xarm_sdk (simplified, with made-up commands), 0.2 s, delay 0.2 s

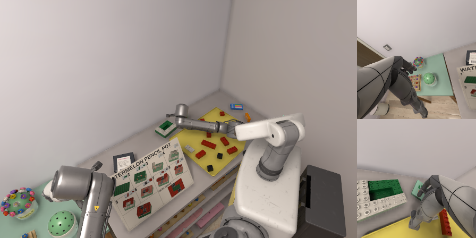R 601 -532 866, 0 -1 -100, 42 -91 1, 26, tips 15 21 122, 17 81 124, 7 47 80, -11 43 71. L 606 296 1239, 0 0 -100, -100 0 0, 104, tips 9 10 133, 25 -112 135, 6 -113 135, -11 -113 131. Base. Camera 138 456 1913, 32 -66 -68, -91 -42 -1
right.set_servo_cartesian([601.4, -531.9, 865.5, 179.7, 0.0, 24.7])
right.set_gripper_position(217)
right.move_thumb(14.8, 21.0, 122.0)
right.move_index(16.7, 80.5, 123.6)
right.move_middle(6.9, 46.8, 80.3)
right.move_ring(-10.7, 43.4, 70.9)
left.set_servo_cartesian([606.1, 295.9, 1238.8, 179.8, -0.1, -90.0])
left.set_gripper_position(850)
left.move_thumb(8.8, 10.0, 133.1)
left.move_index(24.9, -112.4, 134.9)
left.move_middle(6.5, -112.6, 135.3)
left.move_ring(-11.3, -113.2, 131.3)
base.move(0.0, 0.0, 0.0)

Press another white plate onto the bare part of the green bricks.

right.set_servo_cartesian([555.8, -570.7, 863.4, 179.9, 0.1, 41.7])
right.set_gripper_position(216)
right.move_thumb(15.3, 20.8, 122.1)
right.move_index(16.5, 79.8, 123.5)
right.move_middle(6.2, 46.7, 80.5)
right.move_ring(-10.7, 43.4, 71.0)
left.set_servo_cartesian([606.1, 295.8, 1238.5, 179.9, -0.1, -90.0])
